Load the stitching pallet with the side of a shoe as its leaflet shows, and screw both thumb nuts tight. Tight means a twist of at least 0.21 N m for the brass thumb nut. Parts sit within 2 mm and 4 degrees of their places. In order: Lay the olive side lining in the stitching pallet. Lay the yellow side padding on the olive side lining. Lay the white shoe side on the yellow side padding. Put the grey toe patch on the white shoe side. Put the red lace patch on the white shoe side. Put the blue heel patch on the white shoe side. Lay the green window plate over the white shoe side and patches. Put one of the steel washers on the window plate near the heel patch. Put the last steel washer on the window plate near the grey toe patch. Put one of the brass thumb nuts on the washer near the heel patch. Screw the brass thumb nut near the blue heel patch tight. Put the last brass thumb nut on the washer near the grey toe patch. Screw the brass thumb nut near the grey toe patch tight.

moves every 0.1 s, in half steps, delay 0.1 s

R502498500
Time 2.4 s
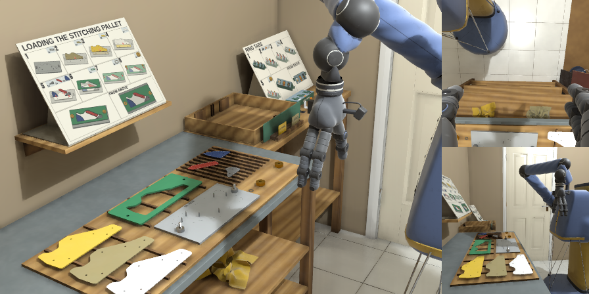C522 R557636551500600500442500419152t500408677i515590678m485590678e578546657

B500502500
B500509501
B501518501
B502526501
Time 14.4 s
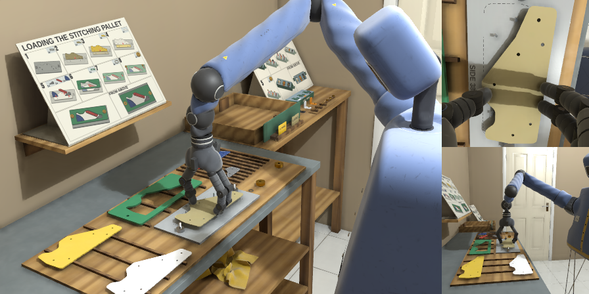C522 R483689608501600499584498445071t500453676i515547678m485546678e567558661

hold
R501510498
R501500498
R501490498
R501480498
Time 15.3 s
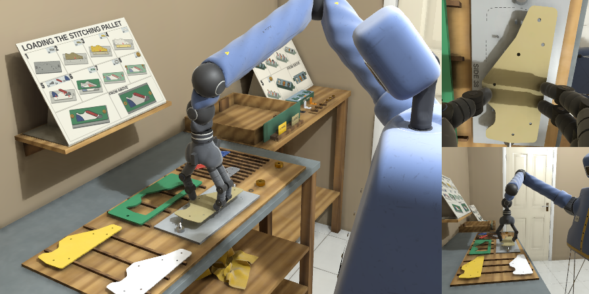C522 R483685608501600499584499445071t500453676i515547678m485546678e569556661

hold
hold
R500508498
R500520498498498500500
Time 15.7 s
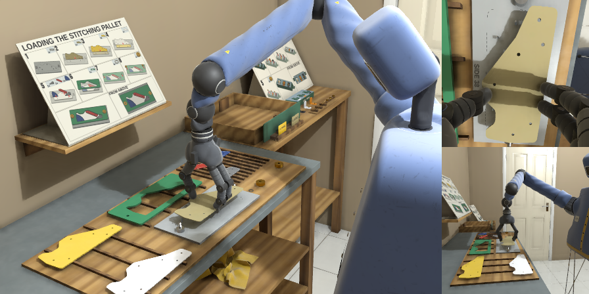C522 R483685608501600499584499445071t500453676i515547678m485546678e569556661

R500520498
R502514500500500500500e495508503
R501512498e494506501
R499510496e495510503
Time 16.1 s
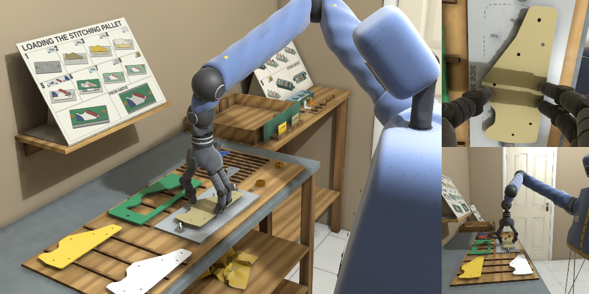C522 R483689609501600498584498446071t500453676i515547678m485546678e568558662

R499516496e495514505
R500522498
hold
R501522498
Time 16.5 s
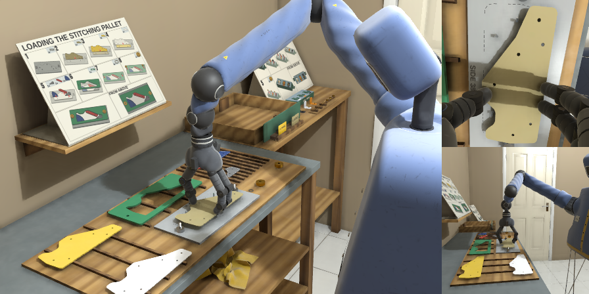C522 R483689609501600498584498446071t500453676i515547678m485547678e568558662

hold
hold
R501514496
R501506496
R501498496
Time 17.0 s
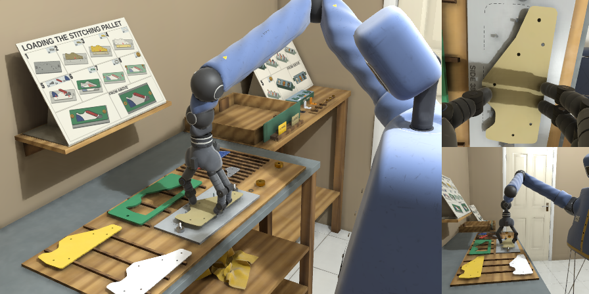C522 R483689609502600498584497446071t500453676i515547678m485547678e567559662

R501492496
R501484496
R501478498
R501480498
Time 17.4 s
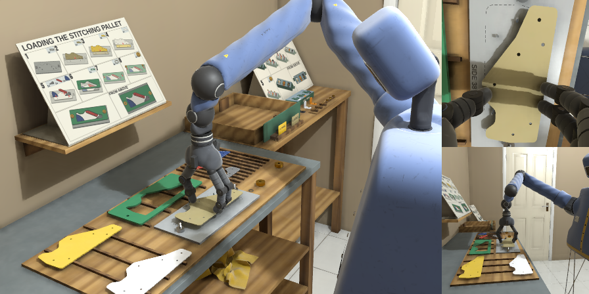C522 R483687608501600498584498446071t500453676i515547678m485546678e568558662

R501484498
R500490498
R500494498
hold
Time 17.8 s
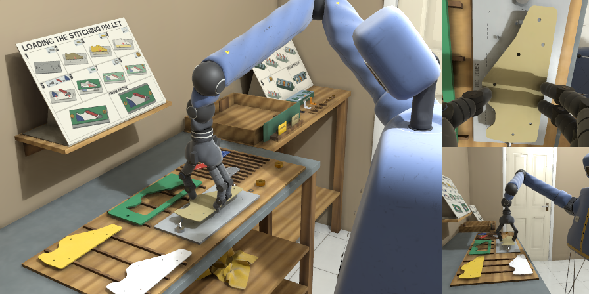C522 R483685608501600498584498446071t500453676i515547678m485546678e570556662

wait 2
R502498500 B500501500
R503498503 B499503500
R501498506 B498505500
R502496510 B498506500
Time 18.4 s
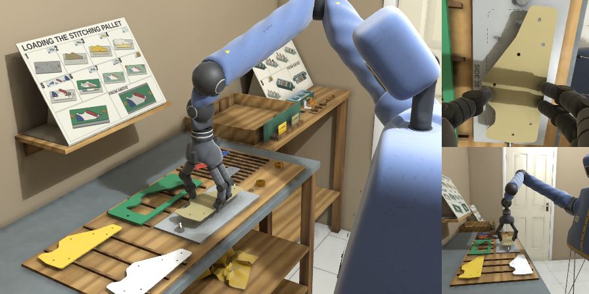C522 R483685609501600498584498446071t500453676i515547678m485546678e570556661

R503496514e510500506 B497507500
R504498517e512500507 B497509500
R506498517e515506509 B496511500
R507500521e517508510 B496512500
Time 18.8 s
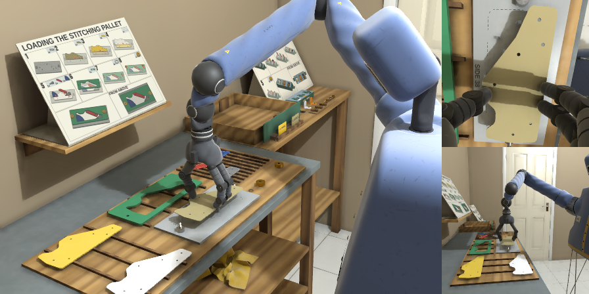C522 R483684609501600498584499446071t500453676i515547678m485546678e571556659

R508498523 B496512500
R506498525 B495513500
R507498527 B494514500
R509496527 B495515500
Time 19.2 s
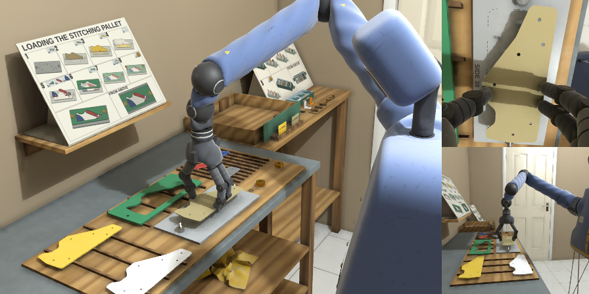C522 R483685609501600498584498446071t500453676i515547678m485546678e574557655

R509496527 B495515500
R505498528 B494515500
R507498529 B494515500
R509496527e516502506 B495514500
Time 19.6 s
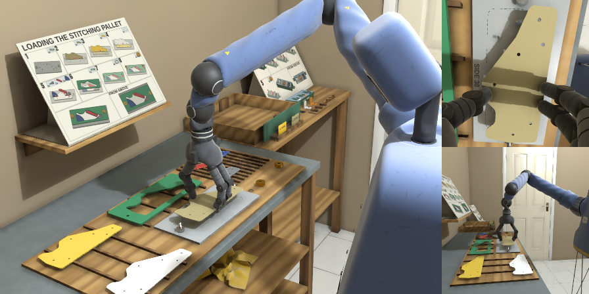C522 R483685608501600498584498446071t500453676i515547678m485546678e576558650

R508498525 B495514500
R506498523 B496513500
R505498521 B496512500
R505498519 B496511500
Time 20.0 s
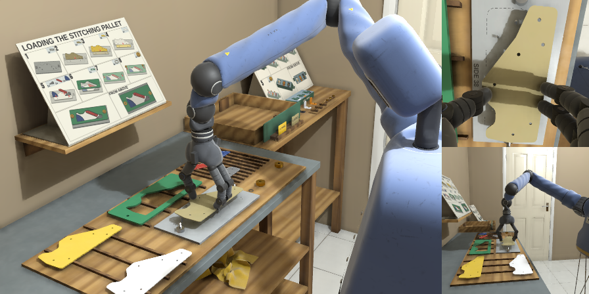C522 R483685608501600498584498446071t500453676i515547678m485546678e578559645

R506496517 B496510500
R504496516 B497508500
R503496512 B498506500
R502498508 B498505500
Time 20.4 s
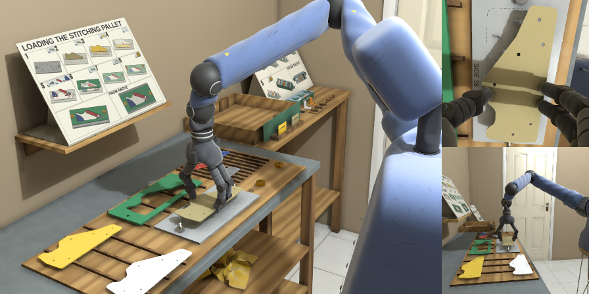C522 R483684608501600498584499446071t500453676i515547678m485546678e580559642

R503498503 B499504500
hold
hold
hold
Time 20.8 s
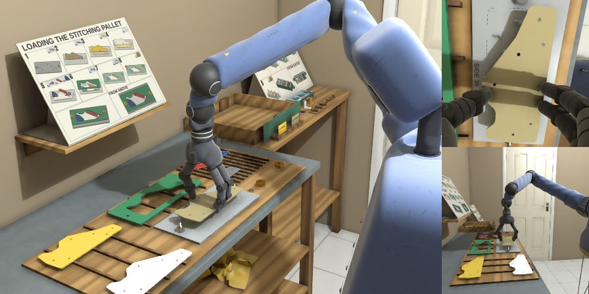C522 R483684608501600499584499446071t500453676i515547678m485546678e580560641

R505478503500510500500
R506464507500522500500
R509472510502542500500
R510490514501564498500e513512509
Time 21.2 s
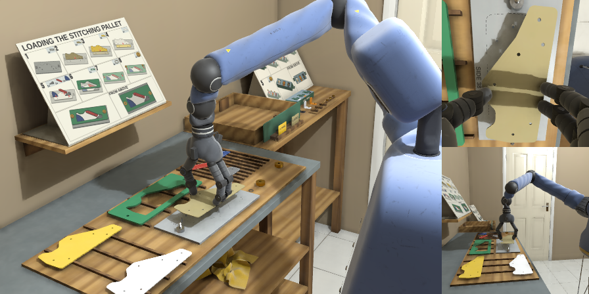C522 R484681609500600498579499439071t500453676i515547678m485546678e583559641

R507498511501578498500e507516511
R503498505502584500500e505518511
R502498501502586500500
R504498501502586500500e505518511
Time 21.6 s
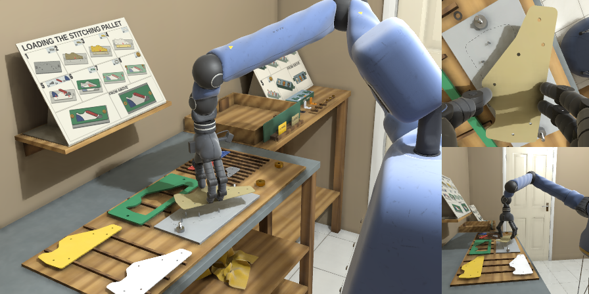C522 R485680612500600499534499406071t500453676i515547678m485546678e585561643

R503498503502588500500
R503496503502588500500e504518509
R502498501500586500500
R504498501500586500500e504516509
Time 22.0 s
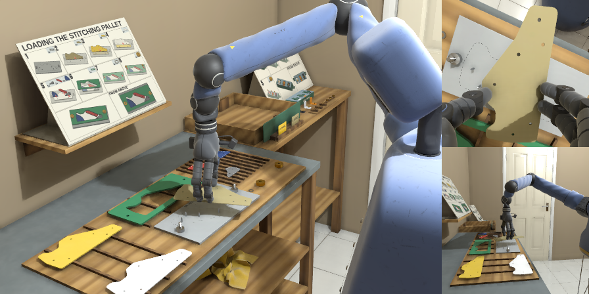C522 R486680613500600500468500405071t500453676i515547678m485546678e586565645

R504498501502588500500
R502496501502586500500e504516509
R502498501500586500500
R503498503500586502500e508510506
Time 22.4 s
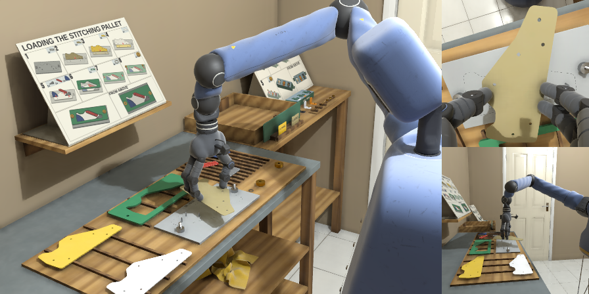C522 R486680614500600500416500446071t500453676i515547678m485546678e587568646

R503498503500588502500e507484494
R504496501500588502500e507486494
R504502501500584500500
R503508503500576500500e500520510
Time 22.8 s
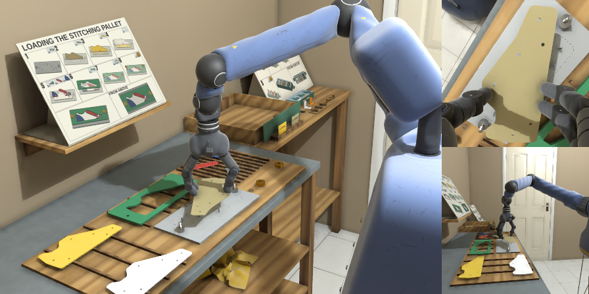C522 R487680615499600501401499510071t500453676i515547678m485546678e588566646

R500512502500558502500e500518508
R501512498500536502500
R503506497500516500500
R501500498
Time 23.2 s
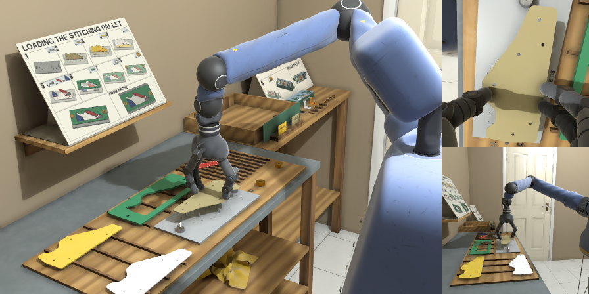C522 R487683616499600501415499553071t500453676i515547678m485546678e588569647

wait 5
R500496498
hold
R501496498
hold
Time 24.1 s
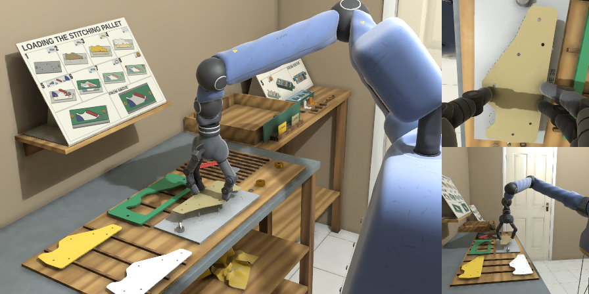C522 R487683616499600501416499554071t500453676i515547678m485546678e588570648

R501496498500502500500
R500504498502502500500
R497516497
R497520495502500500500
R499516496
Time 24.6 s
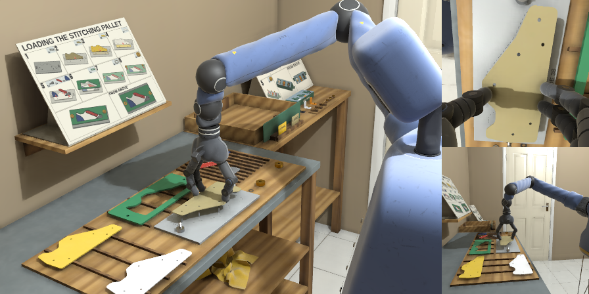C522 R487685616500600502416499555071t500453676i515547678m485546678e587571648

R501510498
R501508498
R501508498
R501510498
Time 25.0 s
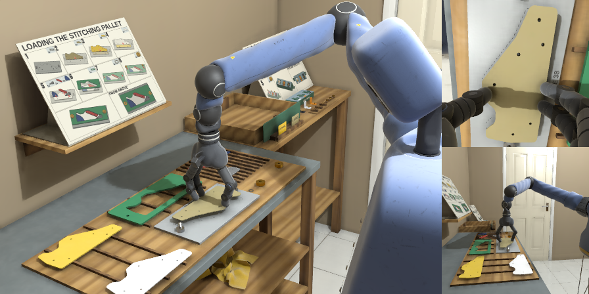C522 R487689616500600502416499555071t500453676i515547678m485546678e586572648

R501508498
R501508498e498504500
hold
R500500498
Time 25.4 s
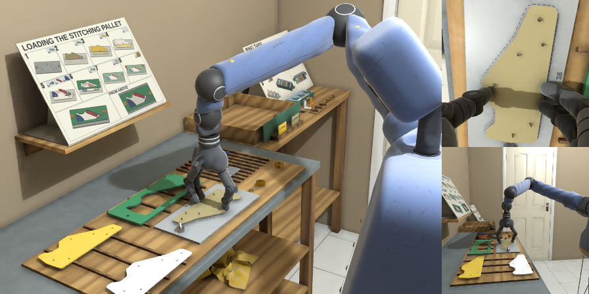C522 R487691616500600502416499555071t500453676i515547678m485546678e585573648

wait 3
Rt500513498i500490499m500490499
R501498498t500506499i500495499m500495499
Rt500498500i500501500m500502500
Rt500496500i500503500m500504500
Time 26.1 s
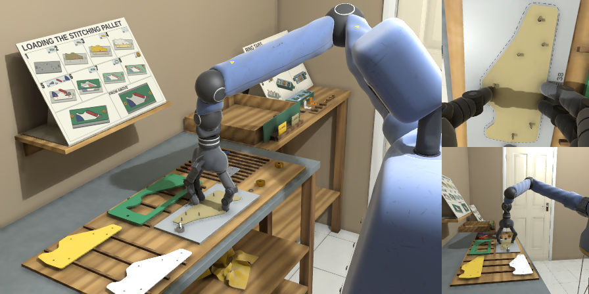C522 R487692616500600502416499555071t500453676i515547678m485546678e585573648

Rt500495500
Rt500495500i500504500m500504500
R500494498t500498500i500502500
R499474496m500501500
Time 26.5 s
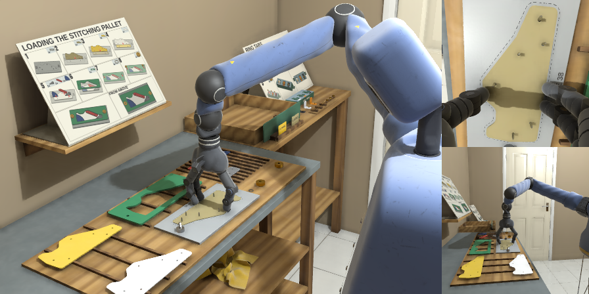C522 R487692616500600502416499555079t500448676i515550678m485550678e585573648

R494452493500496500500t500499500i500501500m500501500
R471448483500470500500e479470483
R442458467500440498500e443464471
R419478456501420498500e417470463
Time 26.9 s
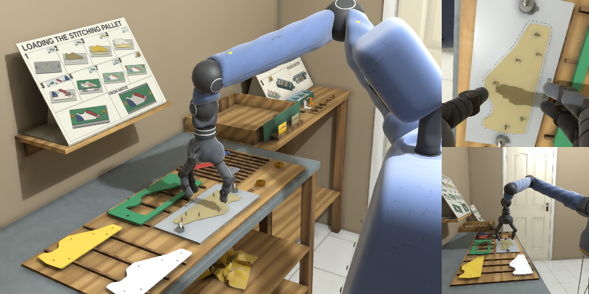C522 R482683613499600502409499540081t500447676i515551678m485551678e584569646

R407494451501408498500e405478460
R405502450500402500500e402484456
R407502449498402500500e408484453
R407502449498404500500e408486447
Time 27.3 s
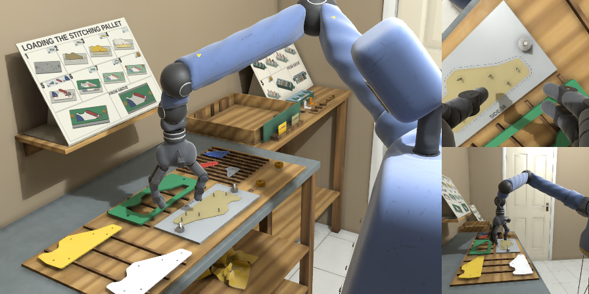C522 R462682603500600501404501471081t500447676i515551678m485551678e563562637

R406502447500402500500e407488443
R404502448500402502500e408488437
R405502450499404502500e413490433
R405500450499402502500e414492429
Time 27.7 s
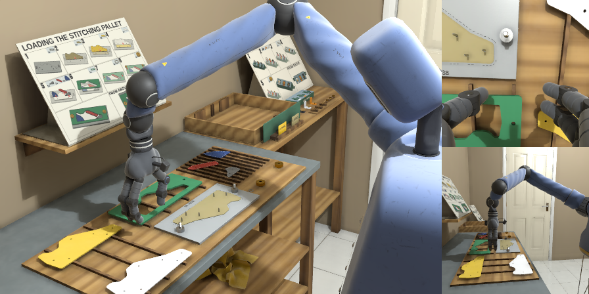C522 R441684592501600501450501414081t500447676i515551678m485551678e542558623

R407500451499404502500e417492424
R407502449499402502500e417494416
R407502449500404502500e418498411
R412500452500408502500e424502412
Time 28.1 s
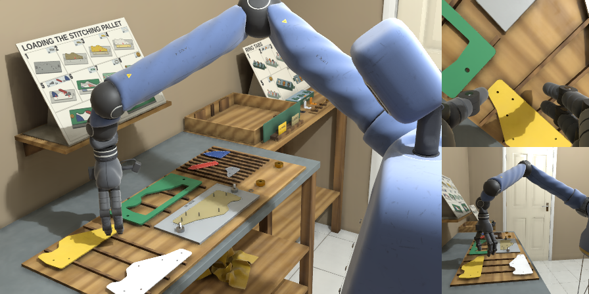C522 R420685581501600499522499402081t500447676i515551678m485551678e523555604

R417500455499414502500e432508418
R431502464499428502500e447522443
R448500472499444504500e458536473
R466500480501462504500e471538493
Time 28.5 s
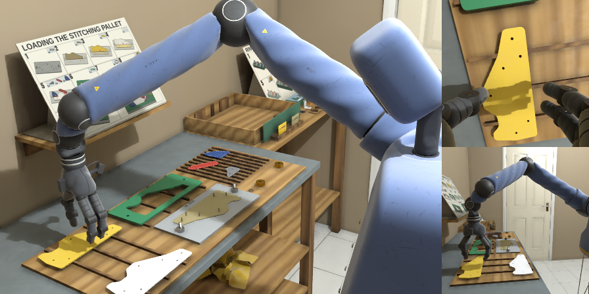C522 R403685573502600499574498433081t500447676i515551678m485551678e508556586

R478498485500476502500e477534498
R490498492e485522500
R499500496500498500500e492512500
Re496508501
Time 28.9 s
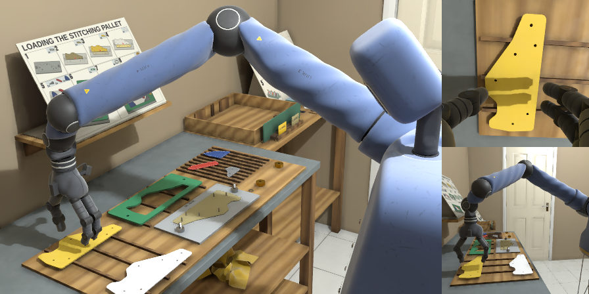C522 R398686570501600499584498445081t500447676i515551678m485551678e504562585

R500496498
R500500498
R500510500e493526512
R501522504e491540523
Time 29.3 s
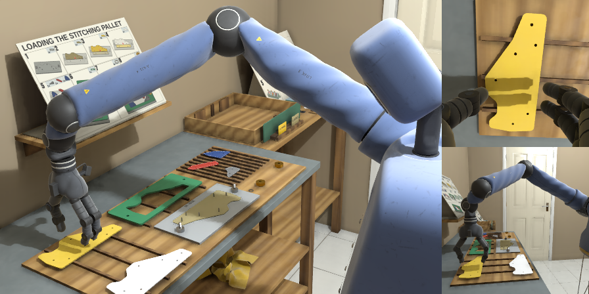C522 R398686570501600499584499445081t500447676i515551678m485551678e504562585

R501524504e490536517
R502518500
R501510496502500501500
R501508496t500505500i500496500m500496500
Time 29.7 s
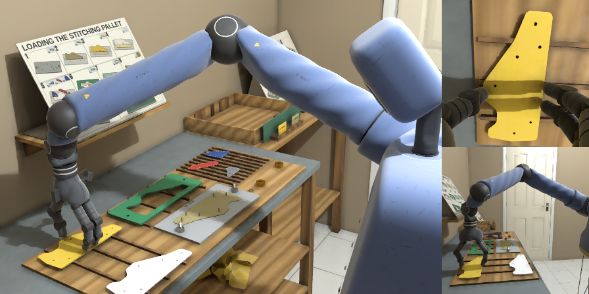C522 R398691571501600499583499445081t500447676i515551678m485551678e503568589

R501506498i500495500m500495500
Rt500505500i500495500m500495500
Rt500505500i500495500m500495500
Rt500505500i500495500m500495500
Rt500502500i500498500m500498500
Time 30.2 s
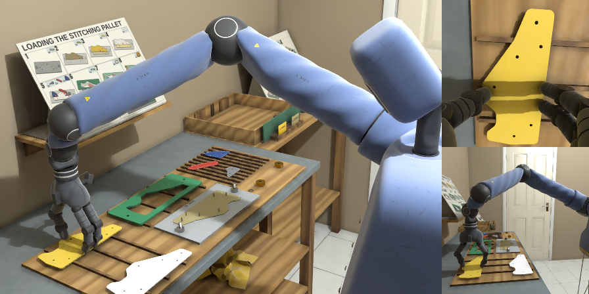C522 R398692571500600500584499445072t500452677i515547678m485547678e503568589

Rt500509499i500493499m500493499
Rt500515498i500489499m500489499
Rt500518497i500487498m500487498
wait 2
R501496498t500517497
R501490498
R503472497500502500500
R509456502500506500500t500516498i500488499m500488499
R530448513500524500500
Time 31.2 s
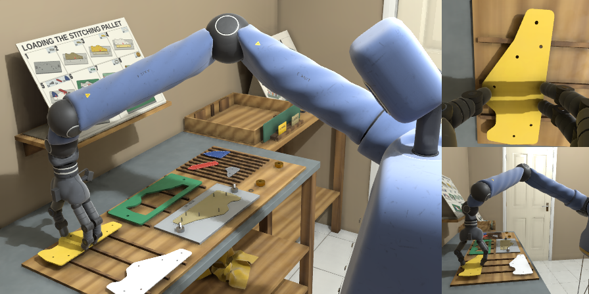C522 R399689571500600499583499444072t500452676i515547678m485547678e504567589

R554450526500546500500
R572468533500566498500m500488498
R580488538500580498500t500515498e556510575
R582498539501586498500e560516576
